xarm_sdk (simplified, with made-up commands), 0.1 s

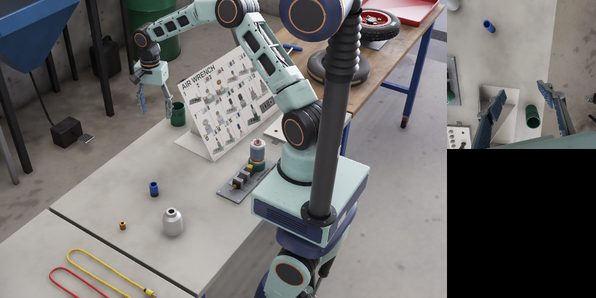R 623 -68 998, -1 0 -100, 95 30 -1, 81. Base. Camera -408 1020 2029, 44 -64 -63, -83 -56 -1
arm.set_servo_cartesian([623.4, -67.9, 998.0, -179.3, -0.2, 107.6])
arm.set_gripper_position(498)
base.move(0.0, 0.0, 0.0)

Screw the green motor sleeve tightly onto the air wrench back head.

arm.set_servo_cartesian([661.8, -104.7, 990.0, -180.0, 0.1, 107.6])
